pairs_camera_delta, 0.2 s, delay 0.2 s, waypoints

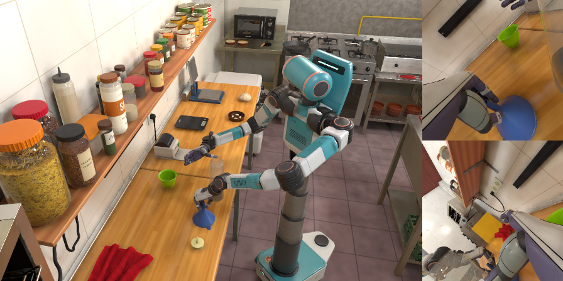R -48 101 1856, 33 47 -82, -94 8 -33, 93, tips 15 -37 105, 21 131 99, 4 132 103, -12 132 100, -32 124 77. L -39 319 1740, 1 82 57, 96 16 -24, 14, tips 15 -31 122, 21 -60 122, 4 -60 123, -13 -52 120, -28 -54 107. Camera 1347, 0 -82 -57

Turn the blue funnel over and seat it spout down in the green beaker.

R: position x=-1 y=+1 z=-1 thumb thumb_x=-1 thumb_y=+0 thumb_z=+1 index index_x=+0 index_y=-1 index_z=+0 middle middle_x=+0 middle_y=+0 middle_z=+0 ring ring_x=+0 ring_y=+0 ring_z=+0 little little_x=+0 little_y=+1 little_z=+0 | L: position x=+0 y=+1 z=-1 grip=-9 thumb thumb_x=+0 thumb_y=-9 thumb_z=-2 index index_x=+0 index_y=+4 index_z=-1 middle middle_x=+0 middle_y=+2 middle_z=-1 ring ring_x=+0 ring_y=-2 ring_z=+0 little little_x=+0 little_y=-2 little_z=+1
